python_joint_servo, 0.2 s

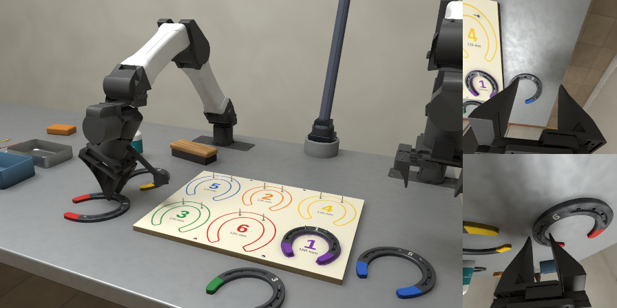R joints 1 40 75 60 119 81, 516 -336 2, 9 -49 -87, 99 16 2, 34. L joints 0 27 72 83 89 2, 399 294 109, -3 -1 -100, -2 100 -1, 75. Camera 1122 270 404, -83 -42 -35, -46 89 1
right.servo_j([0.020, 0.703, 1.302, 1.039, 2.081, 1.408])
right.gripper.move(0.034)
left.servo_j([0.008, 0.463, 1.256, 1.449, 1.557, 0.030])
left.gripper.move(0.075)

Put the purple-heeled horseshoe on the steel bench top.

right.servo_j([0.020, 0.702, 1.291, 1.062, 2.081, 1.407])
left.servo_j([0.034, 0.483, 1.230, 1.439, 1.558, 0.085])
left.gripper.move(0.058)
